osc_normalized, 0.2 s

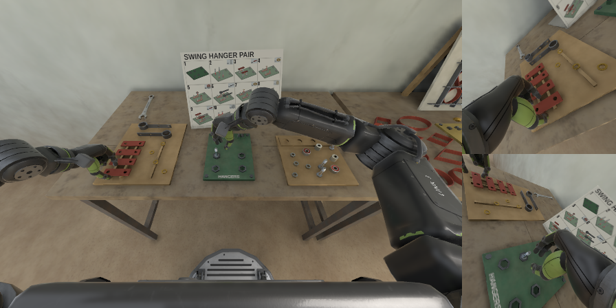R 467 31 80, 1 8 -100, 73 68 6, 21, tips 15 29 124, 24 65 125, 6 65 126, -10 40 66, -21 39 59. L 389 401 36, 3 1 -100, -100 0 -3, 21, tips 15 -21 124, 15 -72 126, 6 -43 75, -10 -40 66, -22 -39 60. Base. Head 0 50. Camera 99 3 462, 64 0 -77, 0 -100 0

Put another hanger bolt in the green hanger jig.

[-0.033, -0.266, 0.038, -0.016, -0.003, -0.089, 0.56, 0.000, 0.000, 0.000, 0.000, 0.000, 0.000, 0.000, 0.002, -0.006, 0.000, 0.000, 0.000, 0.000, 0.000, 0.000, -0.001, -0.005, 0.003, 0.000, 0.000, 0.000, 0.56, 0.000, 0.000, 0.000, 0.000, 0.000, 0.000, 0.000, 0.000, 0.000, 0.000, 0.000, 0.000, 0.000, 0.000, 0.000, 0.000, 0.000, 0.000, 0.000, 0.000]
